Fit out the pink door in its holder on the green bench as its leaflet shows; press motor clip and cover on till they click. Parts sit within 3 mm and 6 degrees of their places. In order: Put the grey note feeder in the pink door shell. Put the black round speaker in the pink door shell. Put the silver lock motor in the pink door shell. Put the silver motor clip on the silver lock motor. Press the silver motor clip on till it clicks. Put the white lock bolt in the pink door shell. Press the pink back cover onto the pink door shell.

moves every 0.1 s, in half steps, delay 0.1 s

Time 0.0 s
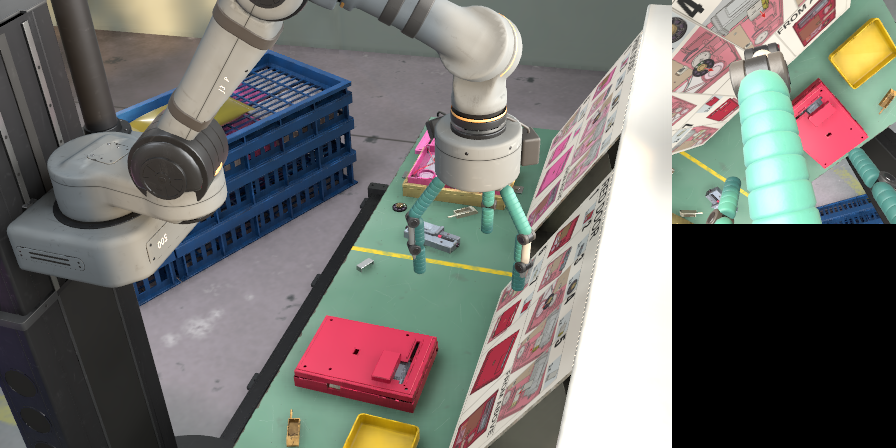C535 R533667460500600500464500407128e480572472

hold
B500502500
B500508500
B500516500
B500525500
B500533500
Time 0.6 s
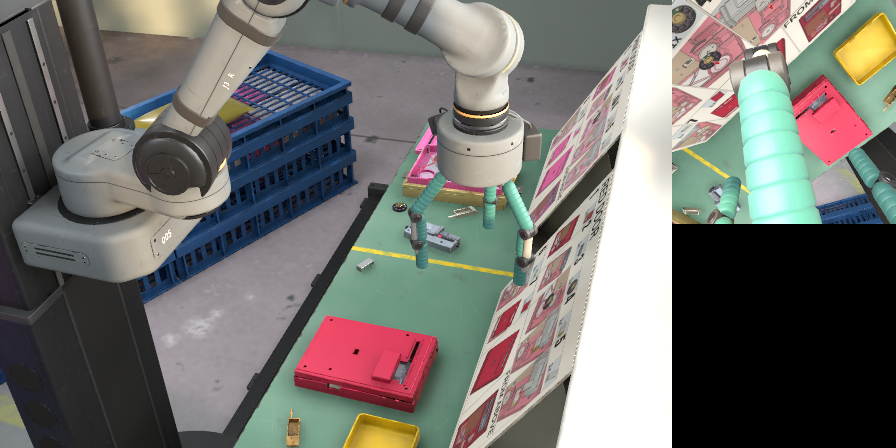C535 R535667464500600500464500407128e481572475

B500540500
B500547500
B500553499
B500558499
B499562500
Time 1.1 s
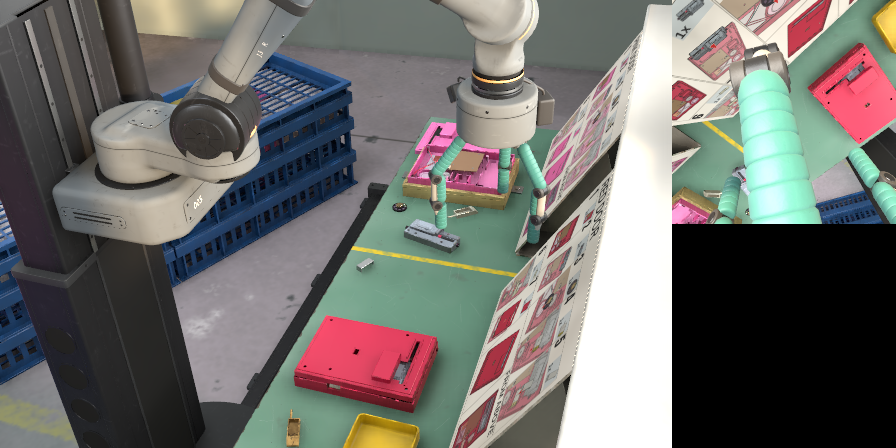C535 R544667487500600500464500407128e489572496

B499566500
B500568500
B500570500
B500572500
B500572499
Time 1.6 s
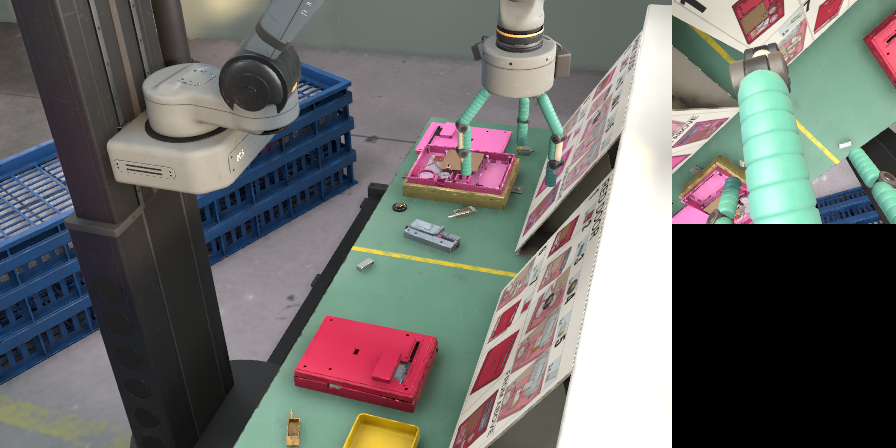C535 R557667521500600500464500407128e502572530

B500570499
B499567500
B499565500
B500560500
B500555499
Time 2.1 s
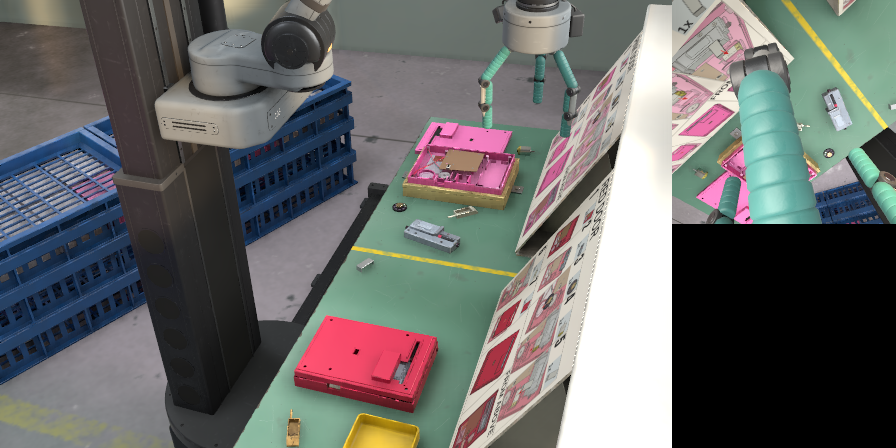C535 R570667555500600499463500407128e515572565

B500550499
B500544500
B500537500
B500530500
B499521500
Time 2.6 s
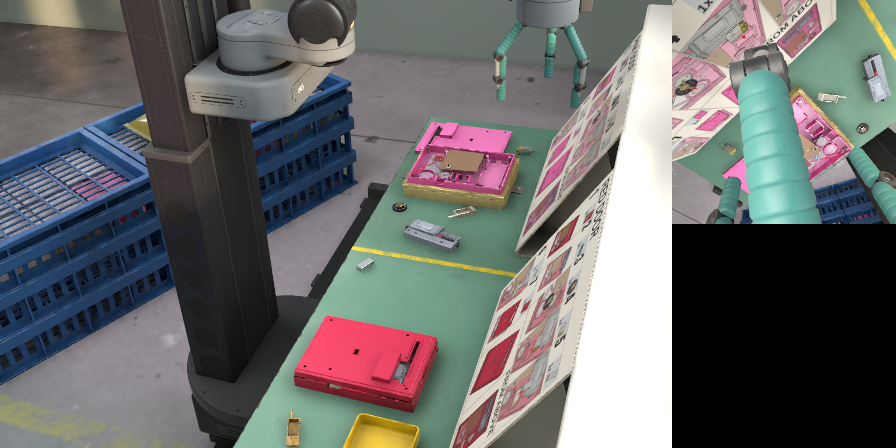C535 R579667578500600499463499407128e525572589

B499513500
hold
hold
hold
hold
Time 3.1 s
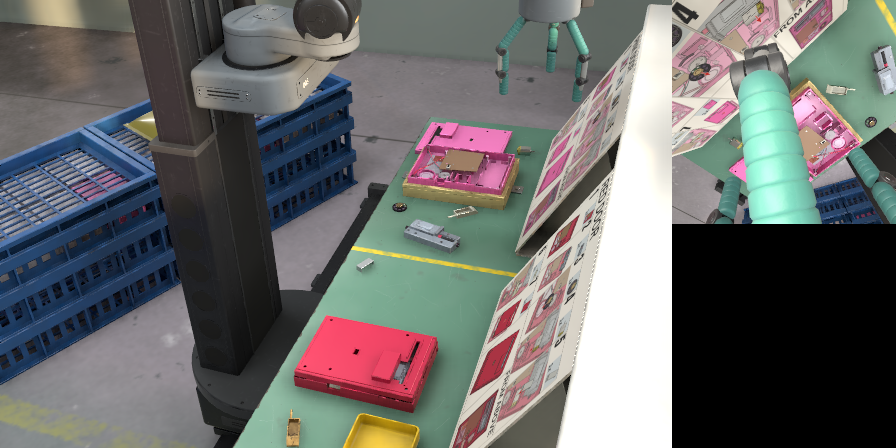C535 R580667582500600500463500407128e527572595

hold
hold
hold
hold
R495504497500506500460
R488510495500514500460
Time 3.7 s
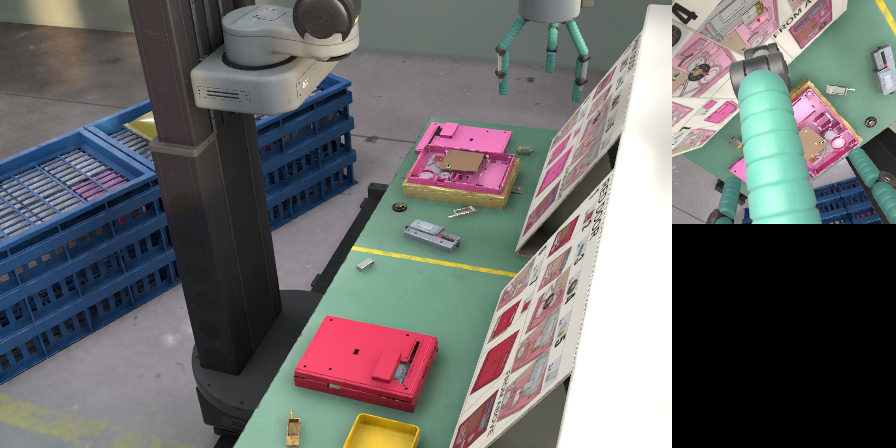C535 R580667582500600500463500407128e527572595

R478518490500528500460
R467526486500540500460
R455536482501554502460
R448544477500564500460
R443548475500570500460
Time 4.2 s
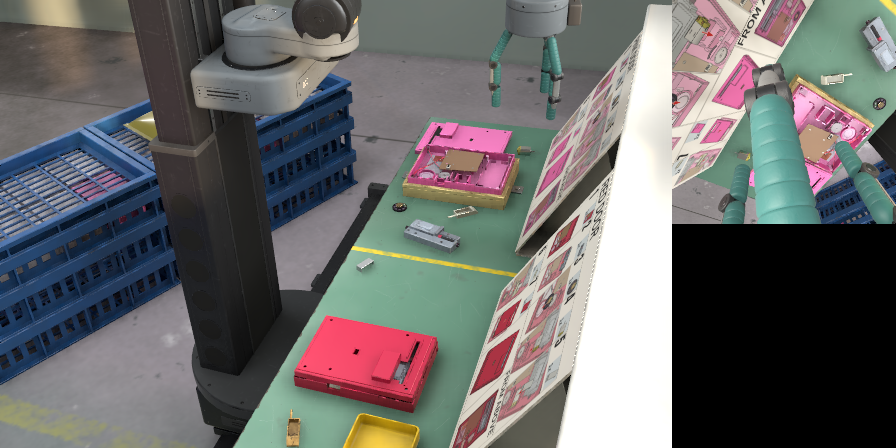C535 R573673579500600500437500423098e524570593

R441548475500572500464
R441546475500574500500
R441548475500574500500
R440548473501574502500
R440548473499572502500
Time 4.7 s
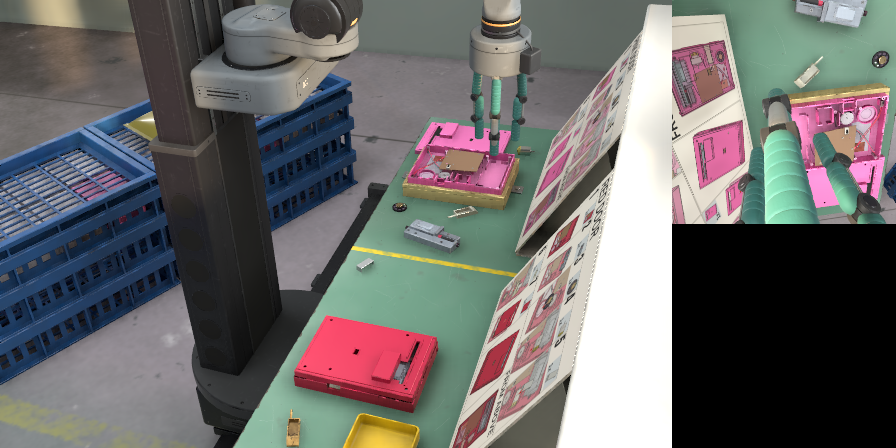C535 R557686572501600500402501480053e520569589

R441548475498572501500
R439550476498574501500
R438548474498574501500
R440548473500572500500
R443548475500572500500
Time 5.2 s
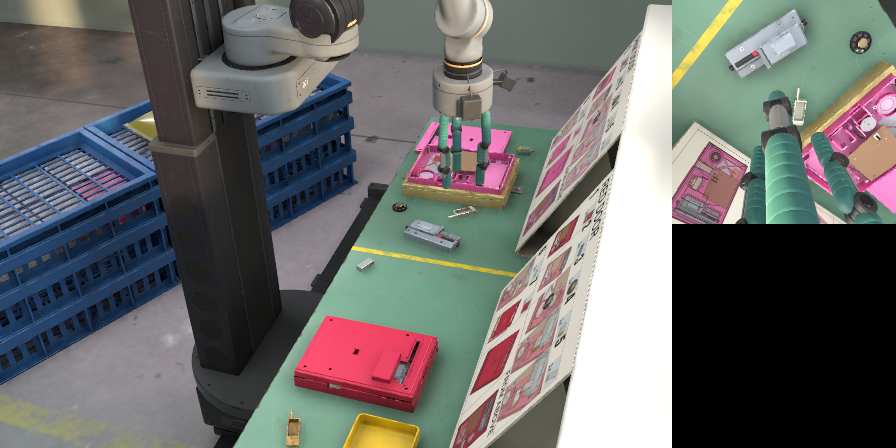C535 R541700566500600500412500547053e521572580

R445546476499568502500
R453538480499558502500
R463530486500546500500
R474520491500532500500
R486510494500518500500
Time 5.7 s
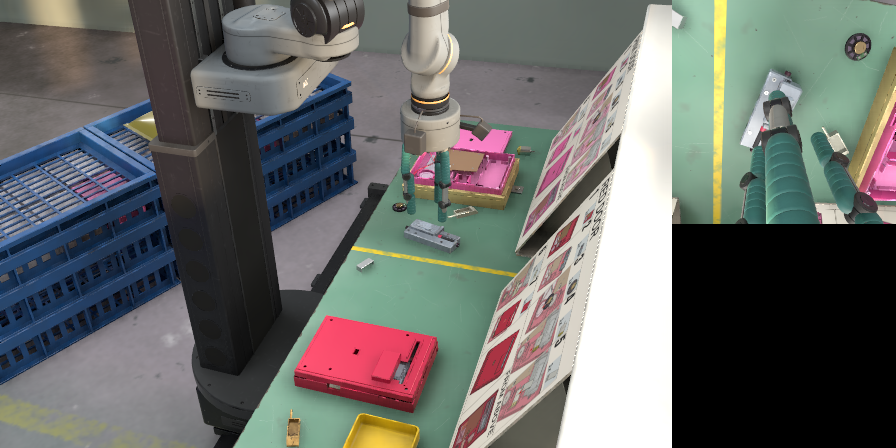C535 R527711560500600500453500588053e521579567

R493506498500508500500
hold
hold
hold
R500502500
R500506500
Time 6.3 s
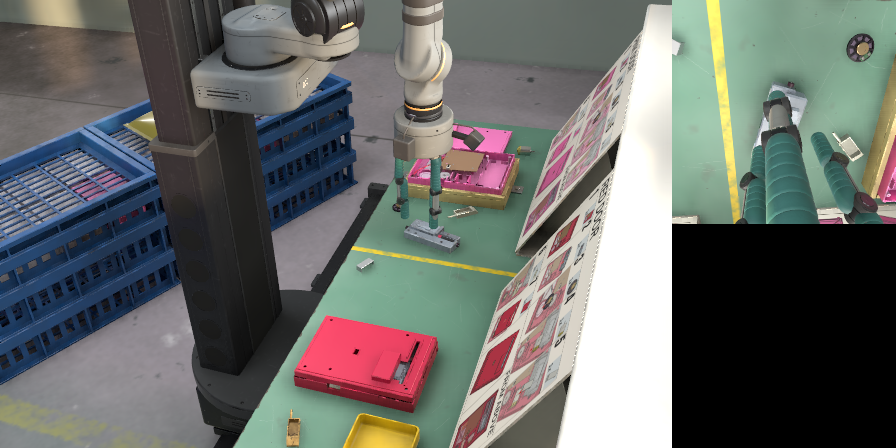C535 R525713559500600500461500592053e521580565

R500510500
R500512500
R500512500
R500510500499498498500
R500510500e501510502
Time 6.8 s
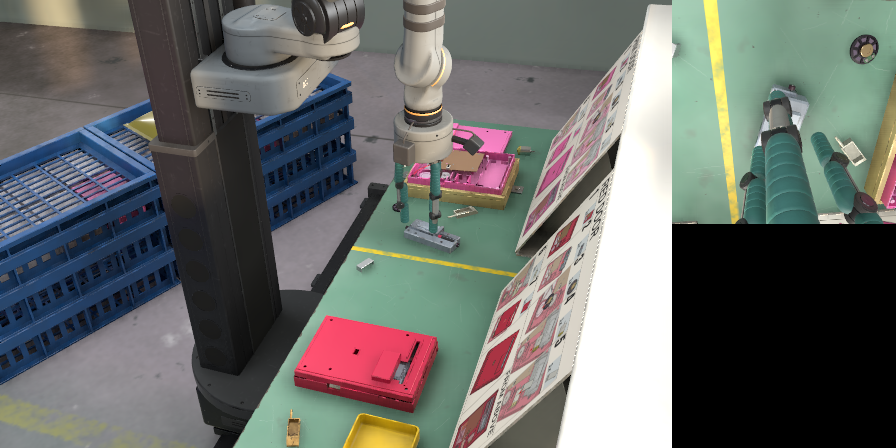C535 R525715559500600500461500592053e522583563

R500512500e504512499
R500512500e506512498
R500510500
R500512500
R500510500
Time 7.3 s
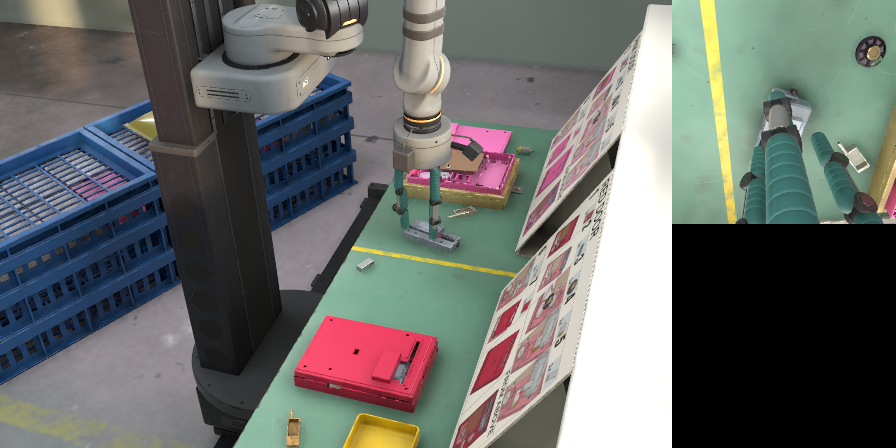C535 R525718559501600500460500592053e523586562

R500504500
hold
hold
R500500500500500500479
hold
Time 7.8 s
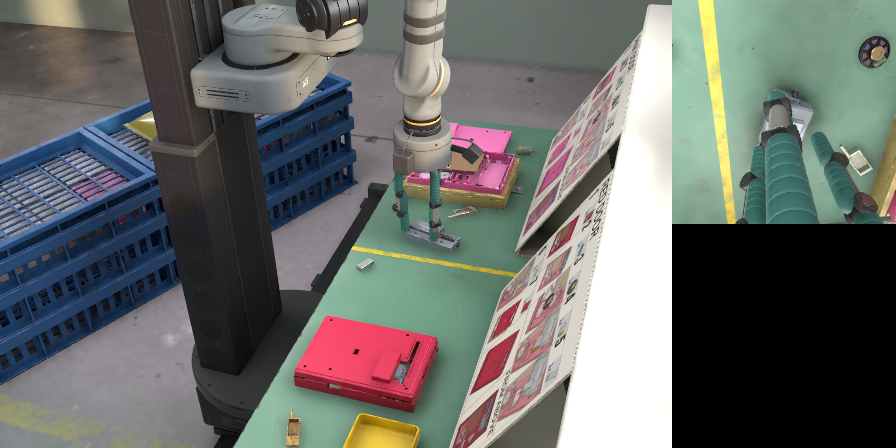C535 R525719559501600500460500592053e523587562

hold
hold
hold
hold
hold
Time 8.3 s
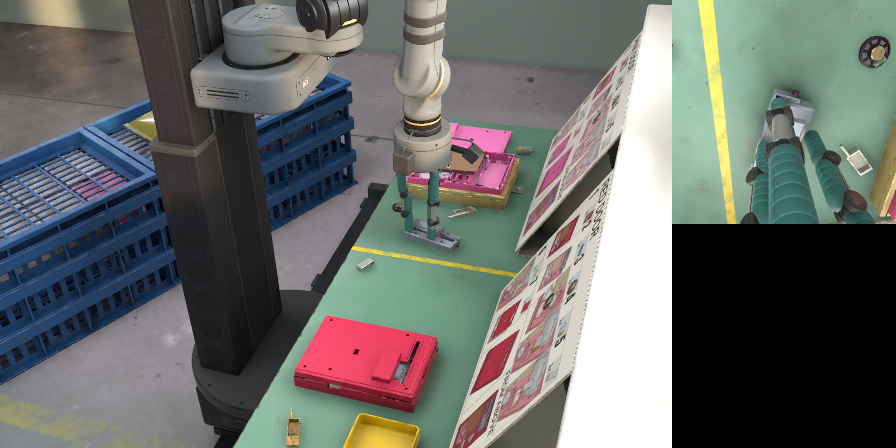C535 R525719559501600500460500592039e523587562

hold
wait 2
R500488500
R503472503501496502500
R512454511501484502500
R523444521500470500500
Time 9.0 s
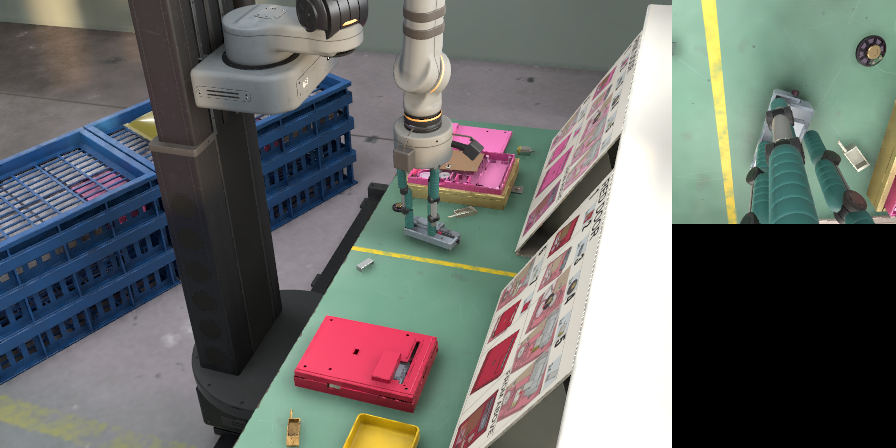C535 R525717559500600500459500591038e522584564

R535450534500450500500e497460570
R544464546500434500500e510476572
R552482550500426500500e524490562
R554494549500424500500e532498547
R554500551502422499500
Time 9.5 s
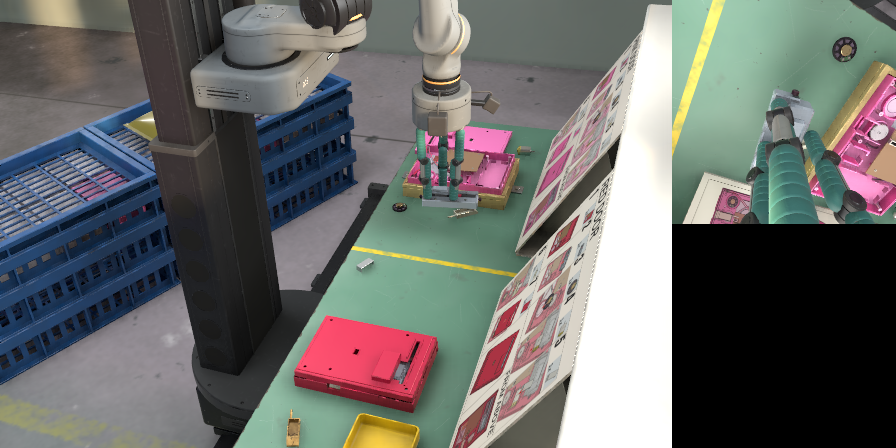C535 R535706568500600499421500561038e524575581

R556500551502422499500
R554500551502424499500
R554500551500424500500
R552500550502424499500
R552502550502424499500
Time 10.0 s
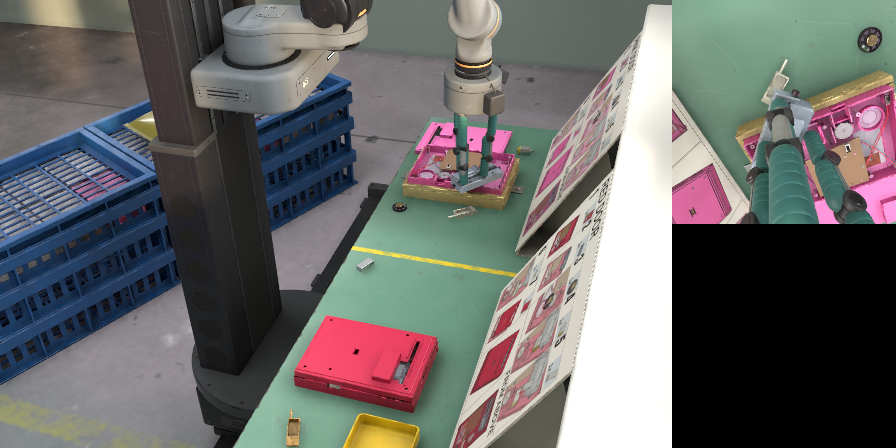C535 R550706582499600499400499492038e533576592

R546504543501434498500
R537504535501446498500
R526506524502464499500
R515508515502480499500
R508506506499490498500
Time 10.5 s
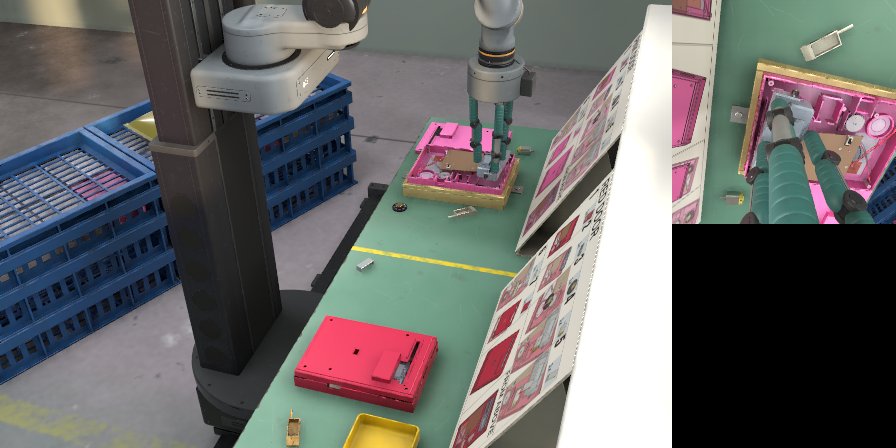C535 R561707592499600500419499441038e539579600

hold
hold
hold
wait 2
R498502501
R499504502
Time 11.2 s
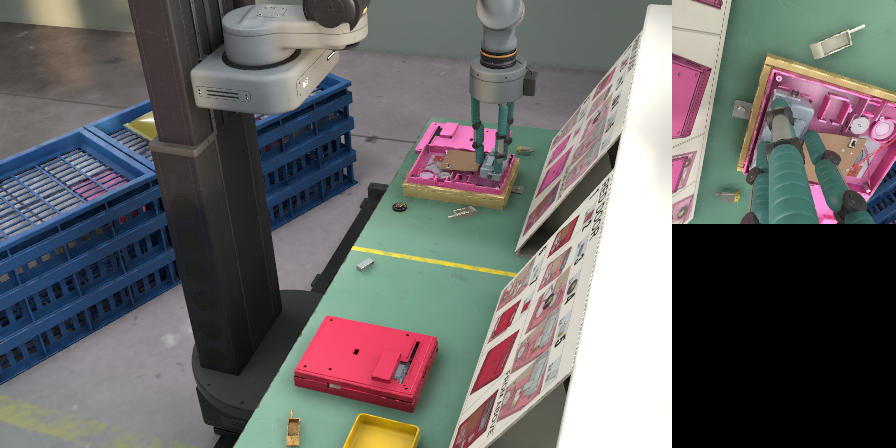C535 R562707593500600499422500437038e540579601

R499508504502500499500
R497510505
R497510503
R498510501
R498510501
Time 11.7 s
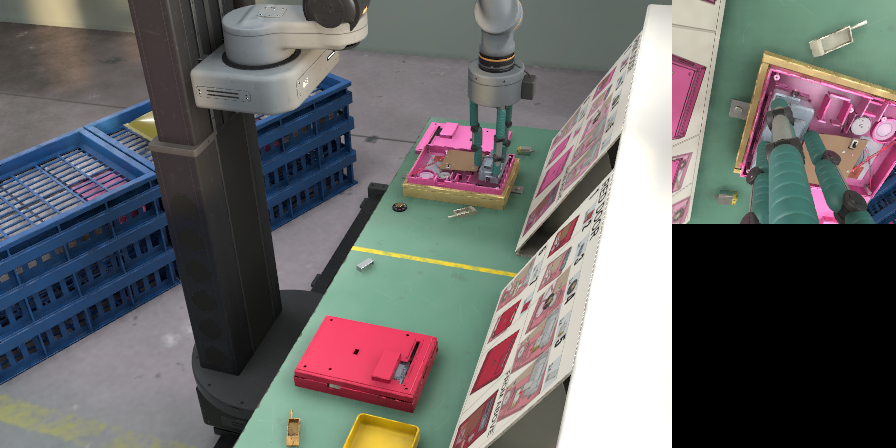C535 R561710594500600500422500438038e541581600

R500512500
R501512502
R501510502
R500510500
R499508498
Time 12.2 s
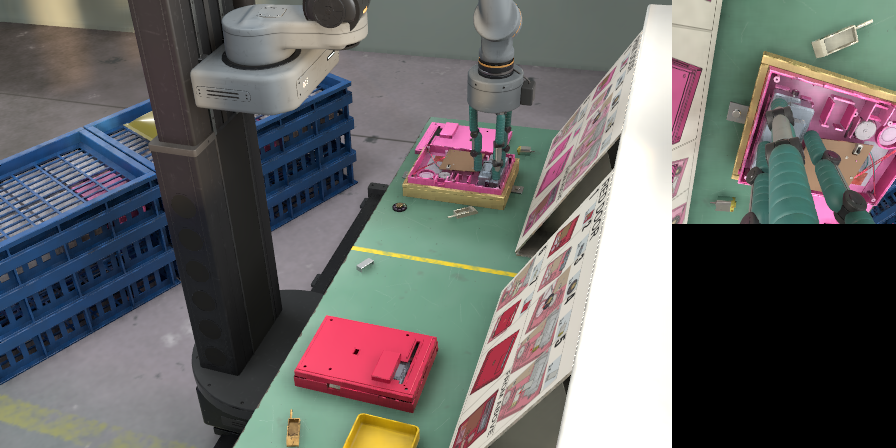C535 R561713594500600500422500437038e543583600

hold
R500500500
hold
hold
hold
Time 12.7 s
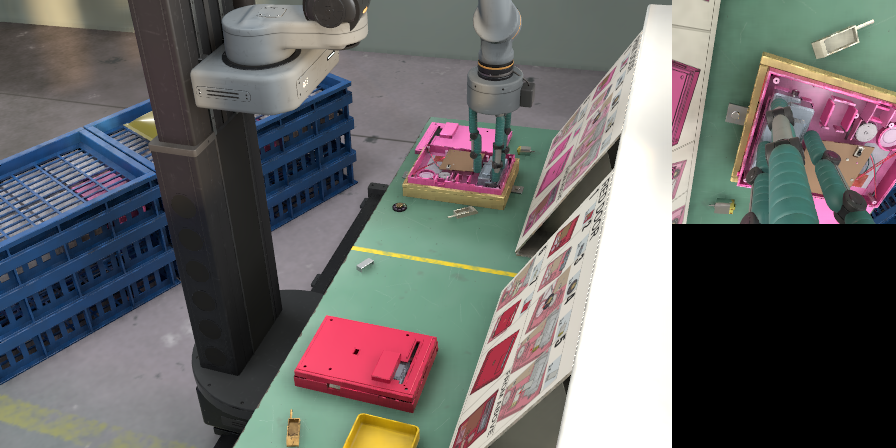C535 R561713594500600500422500437038e544583600

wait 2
R500500500501500502510
R500500500501500502509
R502500499500500500500
hold
R500496500
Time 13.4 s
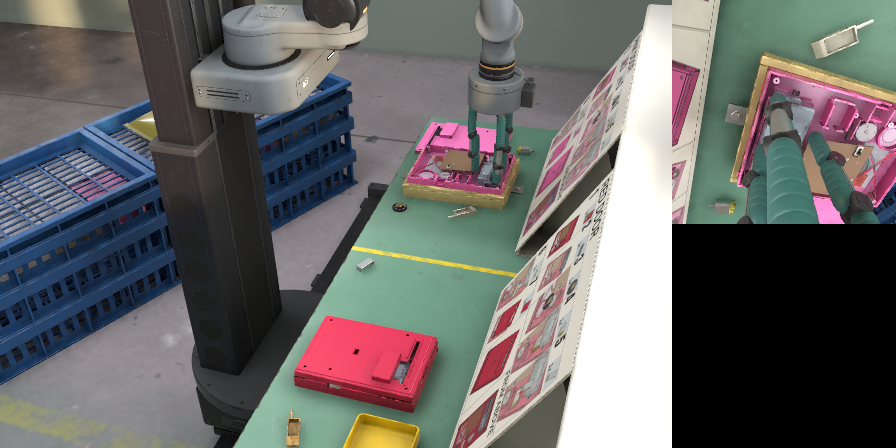C535 R561713594500600500422500437047e544584600

R498484501
R493478498500500500477
R482480495500498500500
R460488491500496500500
R433494484500492500500
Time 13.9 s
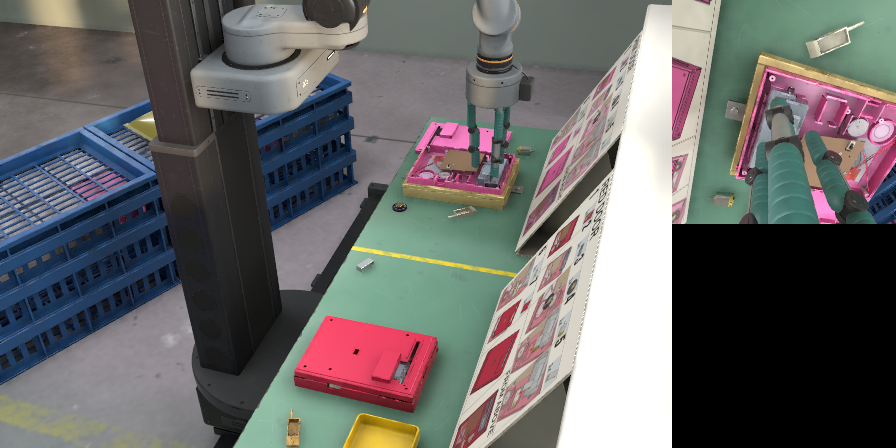C535 R560709594500600500422500437037e540580600

R427496483500492500500
R447496488
R467500493501498502500
R476502494501496502500
R476502494
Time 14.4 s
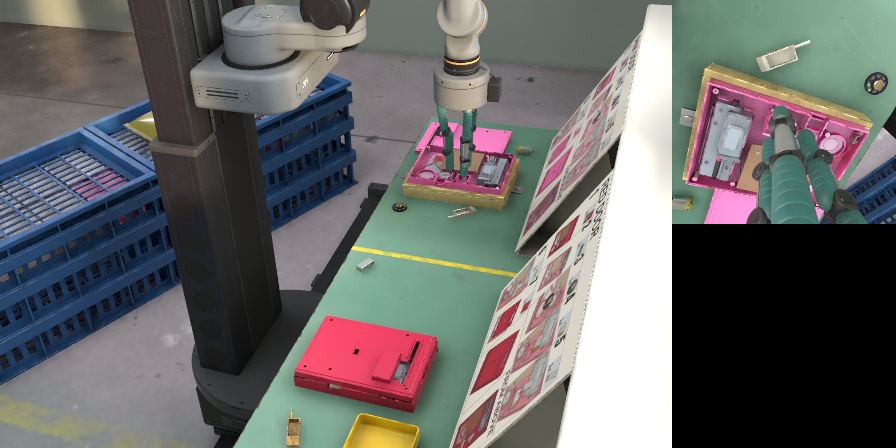C535 R545708591500600500426500433024e535577595

R476500494500498500500e490498501
R474500495500498500500e484498501
R472500496500496500500e475502513
R470498496e473498508
R456500492501496502500e462500505
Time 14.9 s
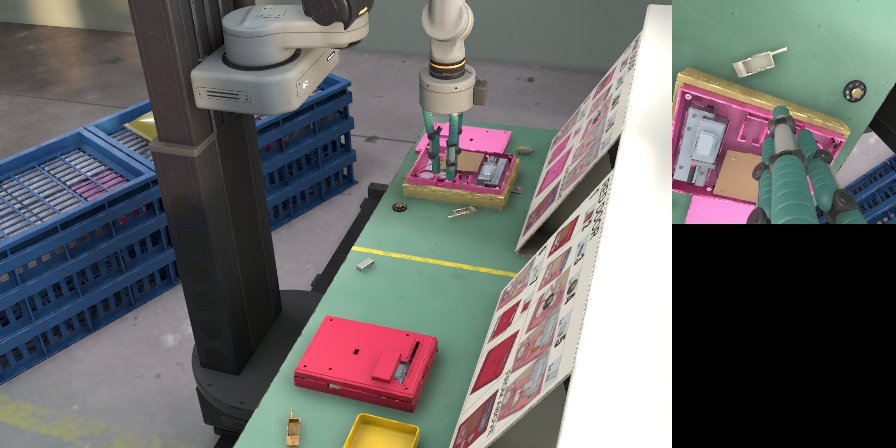C535 R538709589500600500427500431024e531576594

R446500484501494502500e452504501
R437500483500494500500e441500498
R437510485498494501500
R440526486499494502500
R449534488499494502500
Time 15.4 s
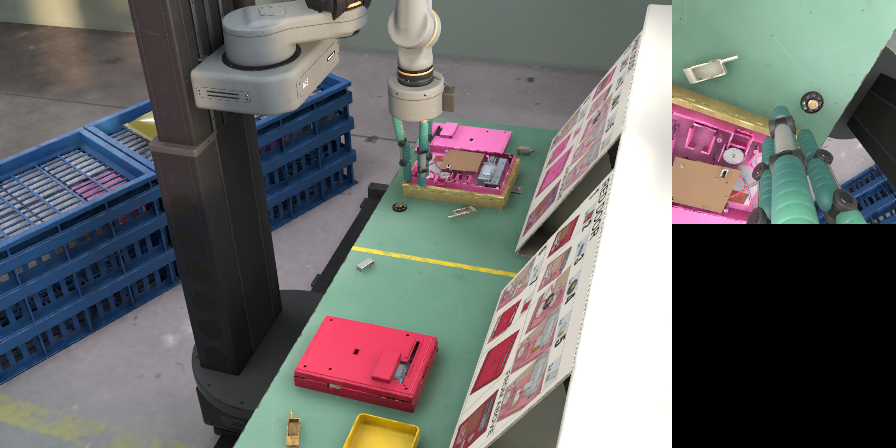C535 R523710586501600500431501428024e519578592

R471532492
R488526495
R499514498
hold
hold
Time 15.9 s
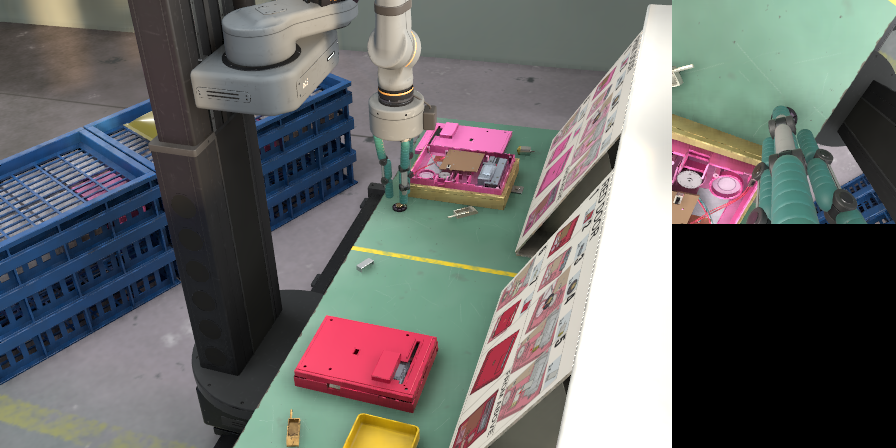C535 R516718585500600500433500426024e512586592

hold
R500500500500492500500
R500500500500482500500
R498498501500470500500
R498498501500462500500
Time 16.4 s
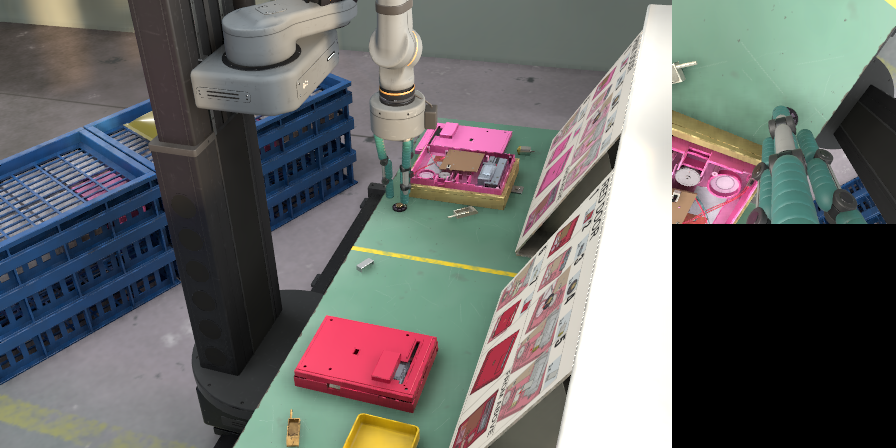C535 R516718585500600500438500422024e512586593

R498500501500466500500
R498500499500476500500
hold
R500500500
R501500502501500502500
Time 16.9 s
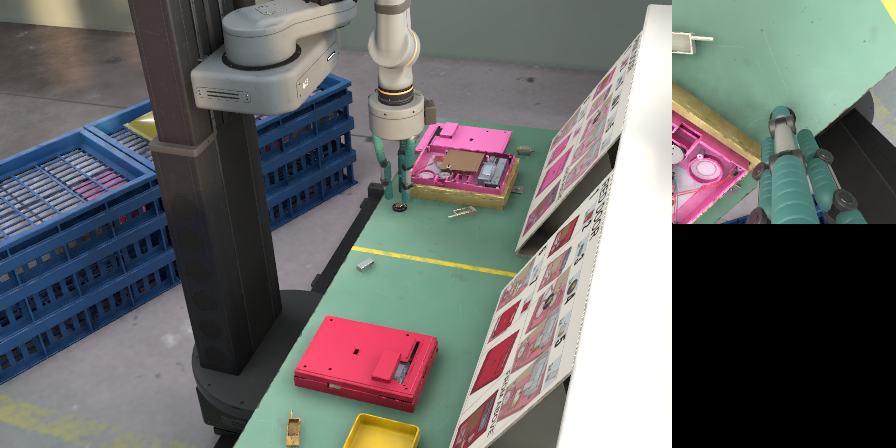C535 R515717585500600500459500409024e512585593

hold
R502500499500500500500
hold
hold
R500504500
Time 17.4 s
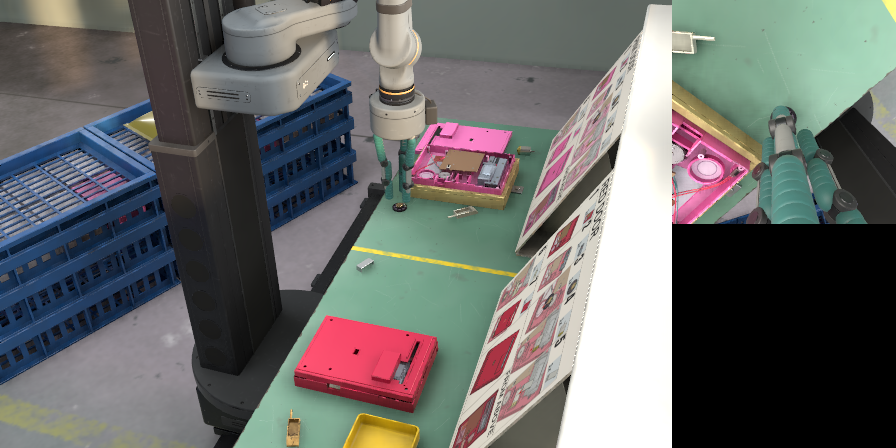C535 R516717585500600500459500409024e512585593

R498510501500498500500
R500512500
R500510500500498500500
R500510500
R500512500
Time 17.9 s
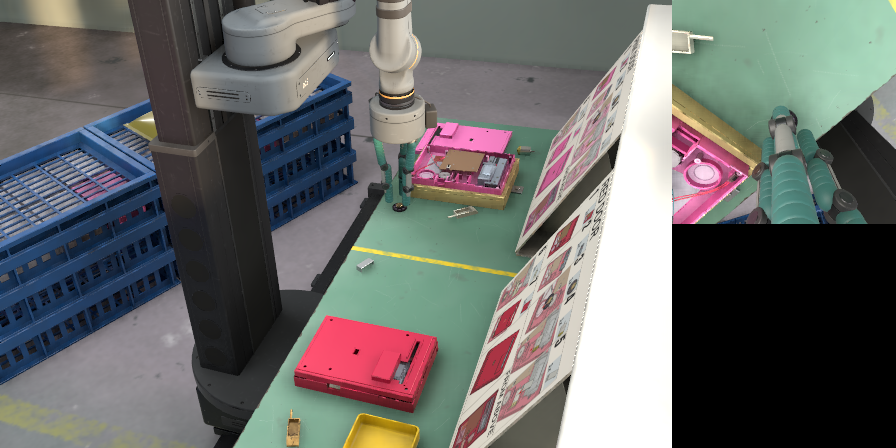C535 R516720585500600500460500408024e512587593

R500512500
R500510500
R500506500
hold
hold
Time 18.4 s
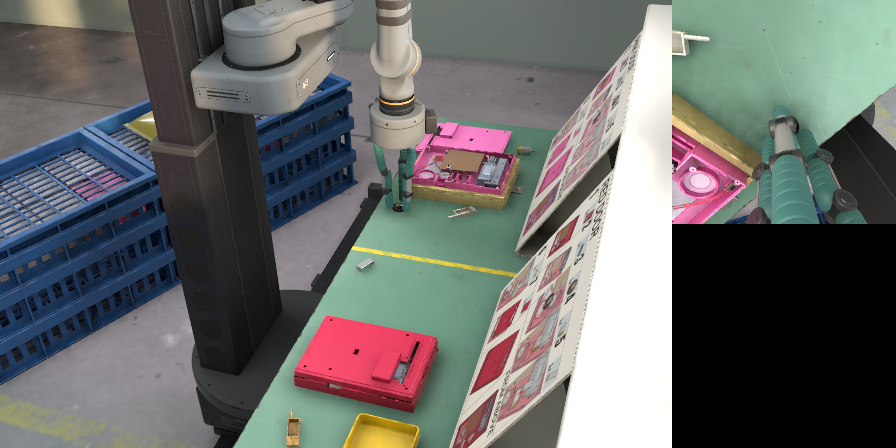C535 R516722585500600500461500408024e512590593

R500500500500500500484
hold
hold
hold
hold
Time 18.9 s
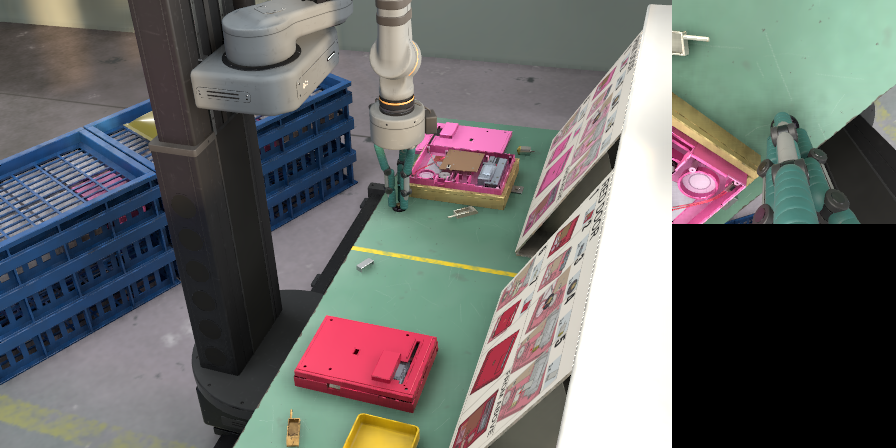C535 R516722585500600500461500408012e512590593

hold
hold
hold
R502486499
R502470501499504498500
R509454510499516498500
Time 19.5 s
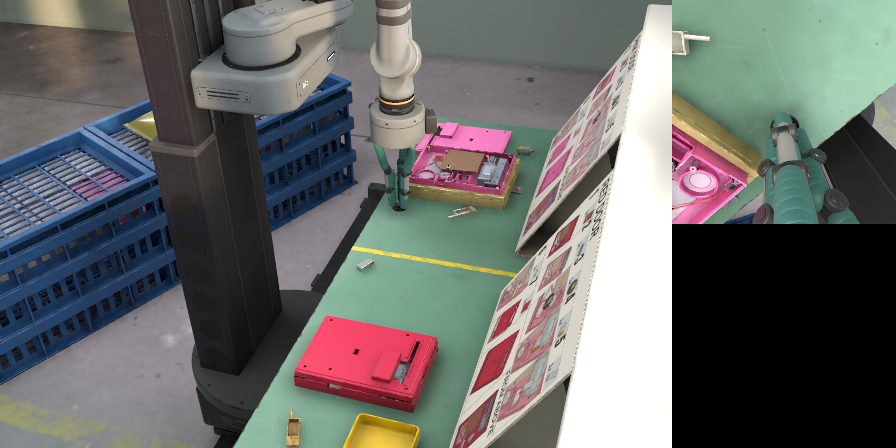C535 R516721585500600500460500408011e512589593

R514444519500528500500
R514460521502530501500
R513482517502528499500
R510494514502526499500
R511492516500524500500
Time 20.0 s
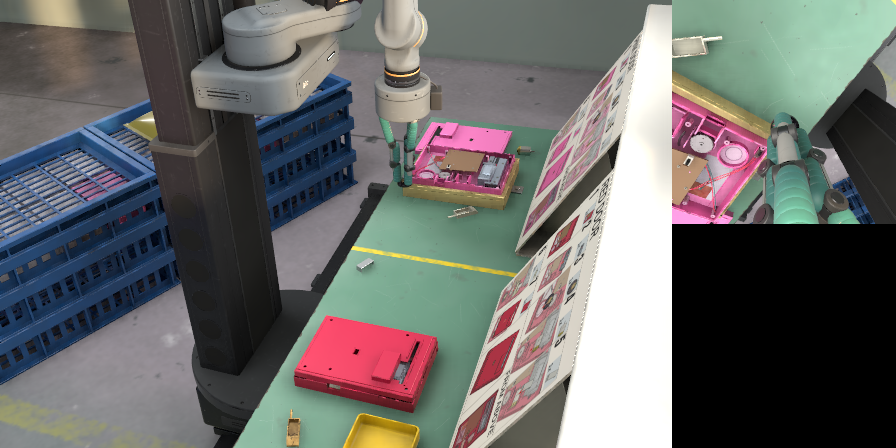C535 R519711589500600500442500419011e514579597

R513492515500524500500
R513492515500524500500
R519496524500538500500
R527500538502560499500
R533502545501568498500e501510562
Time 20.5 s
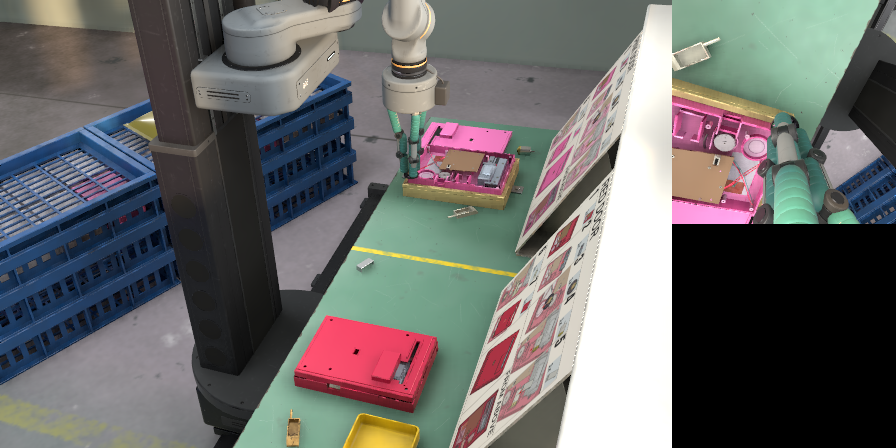C535 R522709592500600500425499434011e517577602

R532506539499564498500e489518572
R519508532500548500500e495518549
R513510517500528500500e501514525
R510510506499514498500
hold
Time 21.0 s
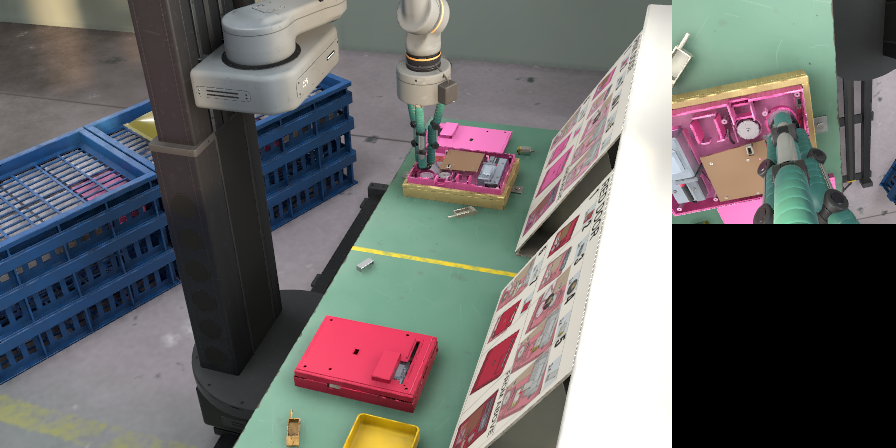C535 R530710602500600500402500482011e518580614

hold
R500498500500500500500
R500500500
hold
R500504500
